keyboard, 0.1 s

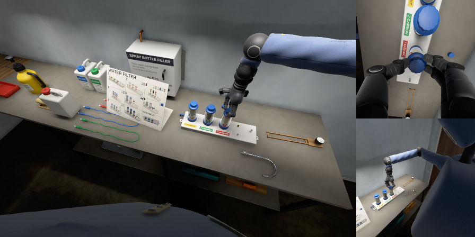R 273 642 538, -1 100 2, 14 -1 99, 32, tips 0 -25 175, 15 28 179, -15 32 179. Base. Camera 823, 0 80 61, 100 0 0

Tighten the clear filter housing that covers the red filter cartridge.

> z3 thumb 0 -10 3 index 0 9 2 middle 0 9 2
